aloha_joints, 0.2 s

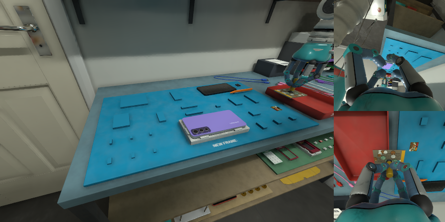R joints 32 102 -59 89 107 -63 -40, 329 -631 82, -2 4 -100, 84 55 0, 7, tips 0 -10 122, 10 0 122, 0 10 122, -10 0 122. L joints 66 59 -61 124 -86 70 125, 356 123 159, -7 -41 -91, 63 68 -36, 6, tips 0 0 123, 19 0 91, 0 -19 91, -19 0 91. Torso joints 430. Base. Head -27 35. Camera 155 -40 260, 73 -37 -57, -45 -89 0
[1.155, 1.024, -1.069, 2.160, -1.501, 1.227, 2.184, 0.05, 0.000, 0.000, 0.123, 0.019, 0.000, 0.091, 0.000, -0.019, 0.091, -0.019, 0.000, 0.091, 0.559, 1.780, -1.030, 1.548, 1.874, -1.103, -0.692, 0.06, 0.000, -0.010, 0.122, 0.010, 0.000, 0.122, 0.000, 0.010, 0.122, -0.010, 0.000, 0.122, 0.430, 0.000, 0.000, 0.000, -0.472, 0.611]

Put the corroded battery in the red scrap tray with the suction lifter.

[1.155, 1.024, -1.069, 2.160, -1.501, 1.227, 2.185, 0.05, 0.000, 0.000, 0.124, 0.020, 0.000, 0.092, 0.000, -0.019, 0.092, -0.020, 0.000, 0.092, 0.512, 1.776, -1.037, 1.393, 1.952, -1.103, -0.873, 0.00, 0.000, 0.012, 0.107, -0.021, 0.000, 0.097, 0.000, -0.021, 0.097, 0.021, -0.002, 0.097, 0.430, 0.000, 0.000, 0.000, -0.471, 0.612]
